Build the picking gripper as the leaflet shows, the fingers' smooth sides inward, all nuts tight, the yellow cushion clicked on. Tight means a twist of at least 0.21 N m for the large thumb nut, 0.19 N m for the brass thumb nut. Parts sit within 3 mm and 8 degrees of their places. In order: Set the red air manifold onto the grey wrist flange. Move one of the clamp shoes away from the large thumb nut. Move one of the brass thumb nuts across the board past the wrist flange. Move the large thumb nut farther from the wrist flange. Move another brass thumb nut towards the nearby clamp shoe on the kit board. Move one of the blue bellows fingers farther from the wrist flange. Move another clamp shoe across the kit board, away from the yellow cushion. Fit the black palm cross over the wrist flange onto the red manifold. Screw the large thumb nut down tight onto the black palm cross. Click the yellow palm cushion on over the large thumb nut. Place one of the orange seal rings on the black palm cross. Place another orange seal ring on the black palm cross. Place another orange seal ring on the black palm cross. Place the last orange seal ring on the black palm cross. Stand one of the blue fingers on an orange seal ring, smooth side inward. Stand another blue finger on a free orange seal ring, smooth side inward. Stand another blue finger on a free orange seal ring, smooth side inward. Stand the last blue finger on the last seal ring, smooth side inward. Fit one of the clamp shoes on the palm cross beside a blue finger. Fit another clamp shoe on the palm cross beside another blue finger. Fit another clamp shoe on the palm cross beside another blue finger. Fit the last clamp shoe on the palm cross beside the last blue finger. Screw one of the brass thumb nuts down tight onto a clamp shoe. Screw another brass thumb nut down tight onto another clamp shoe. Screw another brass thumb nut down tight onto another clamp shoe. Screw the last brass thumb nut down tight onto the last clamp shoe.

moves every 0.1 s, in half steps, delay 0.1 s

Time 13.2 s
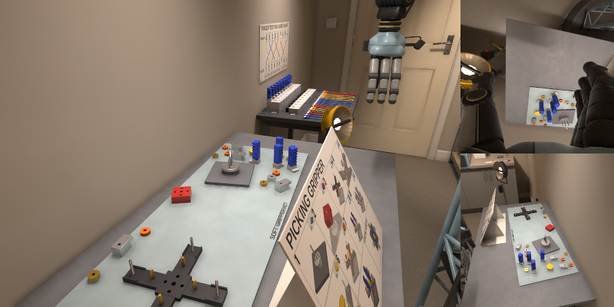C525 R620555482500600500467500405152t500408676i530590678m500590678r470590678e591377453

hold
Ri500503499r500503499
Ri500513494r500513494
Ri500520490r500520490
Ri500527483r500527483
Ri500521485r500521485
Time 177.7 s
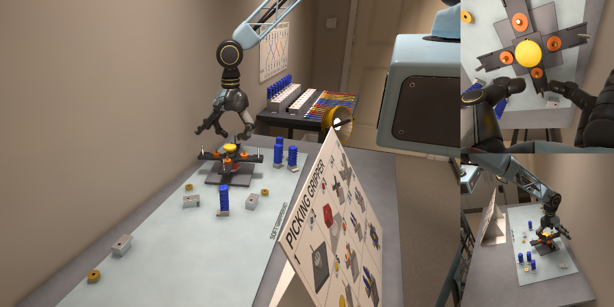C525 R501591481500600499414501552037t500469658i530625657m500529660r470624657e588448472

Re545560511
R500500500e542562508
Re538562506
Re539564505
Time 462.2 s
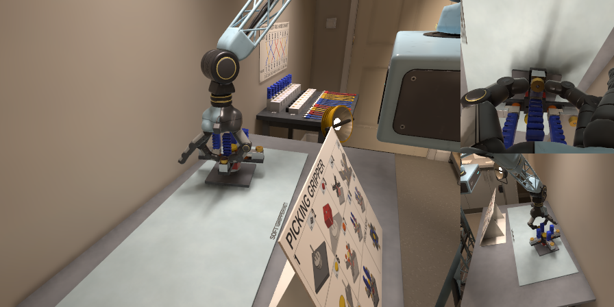C525 R494595444500600500402500518022t500476657i530621659m500521658r470621660e571444470

R511504493t500498501i500503497m500504502r500505496
R516504528
R512502554i500502498e526506504
R493500551e514508504
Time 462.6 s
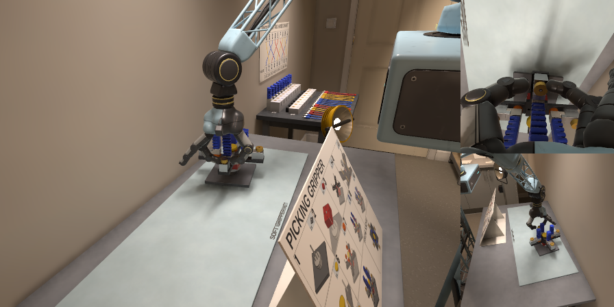C525 R495596445500600500402500518028t500474657i530623657m500526660r470622659e571444470

R473500521e492512502
R469500477m500499500e469508498
R482500448m500499500e470500496
R506498448
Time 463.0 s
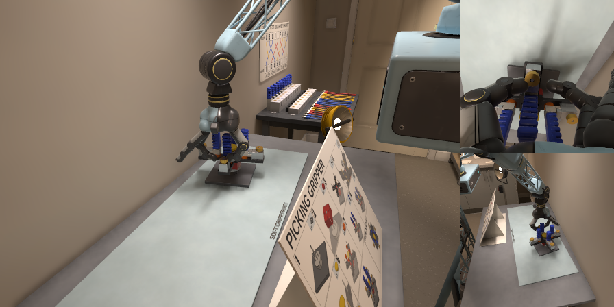C525 R492596448501600500402500518029t500472658i530625656m500525660r470623659e571446470

R524500472500500500500t500503500
R529500522
R519500553t500501500e530502504
R495500548m500497499e514508504
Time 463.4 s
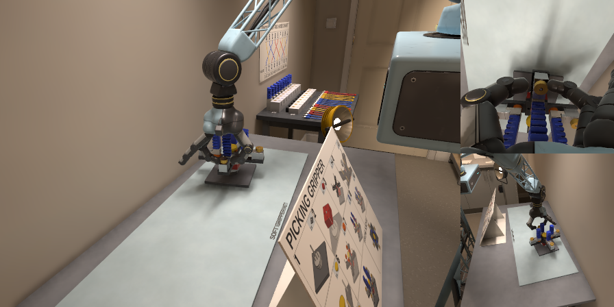C525 R496596446500600500402500518030t500474658i530625656m500527661r470623659e571444470

R473500519m500496498e487512502
R469500477m500499499e469506498
R481500449e470498496
R506500450e486494496
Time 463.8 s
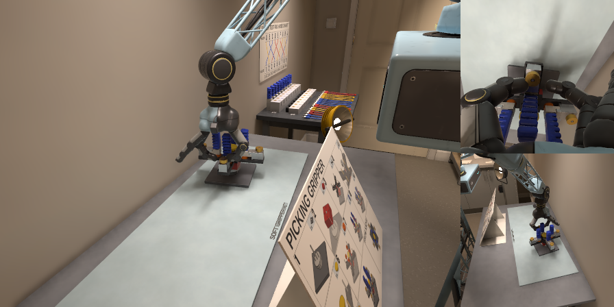C525 R492596448501600500402501518028t500472658i530625656m500524660r470623659e570445470

R523500474e504494498
R530500520e527494502
R520500552e533500503
R495500551e512506503
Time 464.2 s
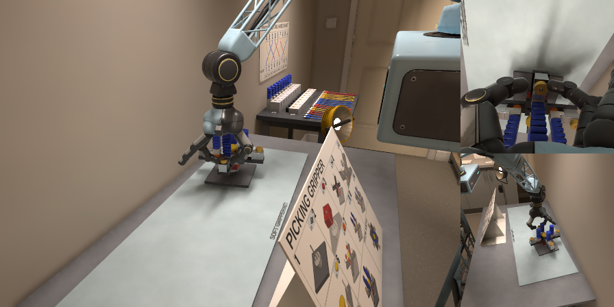C525 R495596445500600500402500518031t500474658i530625656m500528661r470623659e571444470

R473502521m500495499e486510501
R468498476m500498500e469504498
R482500448e468500495
R505500452e486494496
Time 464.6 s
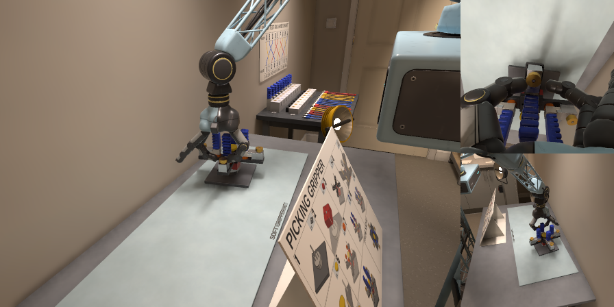C525 R492596447500600500402501518029t500471659i530625656m500524660r470623659e570445470

R524500479e510492499
R531498523e531492502
R520500552e533500503
R495500548e512506503
